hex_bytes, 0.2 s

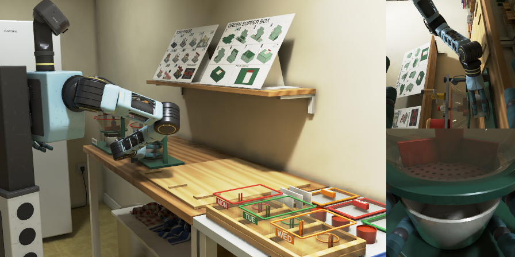R -203 393 1826, 41 19 89, 91 0 -42, 89, tips 19 -52 132, 19 52 132, -19 45 131, -19 -45 131. L -612 293 1710, 87 -3 -49, 4 100 0, 112, tips 19 66 131, 19 -66 131, -19 -66 131, -19 66 131. Base. Camera 448, 0 16 99, 100 1 0

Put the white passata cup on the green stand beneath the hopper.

8097FB885800800800571800800800800800800800800800800800800800800800800800800000800800800800800800800800800800800800800800800
